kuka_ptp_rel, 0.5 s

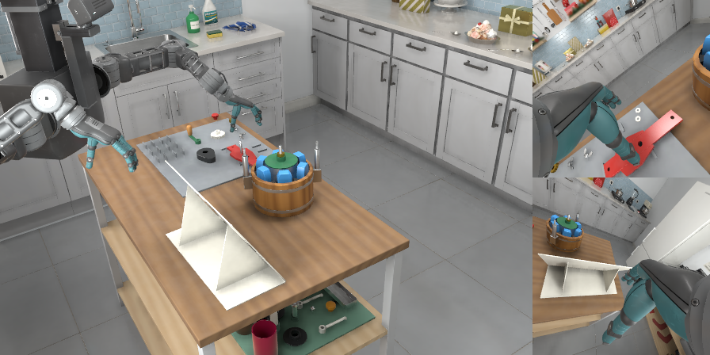R joints 93 96 -57 123 -82 85 -160, 401 -400 394, 0 0 -100, 98 17 0, 96, tips 15 -12 123, 21 106 124, 4 106 125, -13 107 122. L joints 84 66 -88 117 48 -84 92, 545 320 168, 5 -3 -100, -80 -59 -2, 96, tips 15 10 124, 21 -103 125, 4 -103 125, -12 -104 122. Torso joints 379. Base. Camera 1088 -1455 1035, -22 83 -51, 97 23 -6

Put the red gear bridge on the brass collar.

R: PTP_REL {A1 0.00, A2 0.00, A3 0.01, A4 0.05, A5 0.02, A6 0.00, A7 0.06}
L: PTP_REL {A1 -4.32, A2 0.84, A3 -5.28, A4 -0.61, A5 -5.66, A6 1.98, A7 10.20}
